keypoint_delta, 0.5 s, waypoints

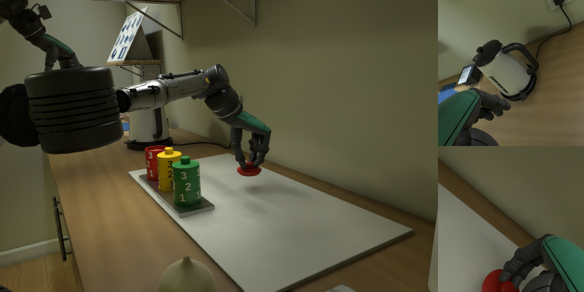R 62 229 749, 1 100 -1, 85 0 52, 11, tips 15 33 124, 24 59 125, 6 60 125, -10 40 63, -21 39 56. L -444 33 965, 0 100 0, -51 0 -86, 96, tips 15 12 123, 21 -106 124, 4 -106 125, -13 -107 122, -28 -104 102. Base. Camera 305, -1 24 97, 100 4 0

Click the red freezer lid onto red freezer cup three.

R404434533511501505491501493t502520493i498492497m500490496r500500495l500501496 L500500500 B500500500
